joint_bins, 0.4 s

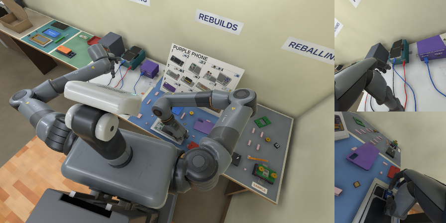R joints 84 43 -100 112 -86 99 18, 320 -117 23, -1 0 -100, -39 -92 1, 10, tips 17 28 107, 25 64 109, 6 45 65, -13 42 58. L joints 24 77 -26 118 47 -76 65, 580 360 142, -1 0 -100, -93 -37 1, 96, tips 17 13 122, 29 -106 123, 6 -107 125, -18 -107 121. Torso joints 623. Base. Camera -36 -150 843, 51 14 -85, 28 -96 1

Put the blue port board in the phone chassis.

125 127 127 125 127 126 130 0 128 128 128 128 128 128 128 128 128 128 128 128 128 128 128 128 128 128 128 255 128 128 128 128 128 128 128 128 128 128 128 128 128 128 128 128
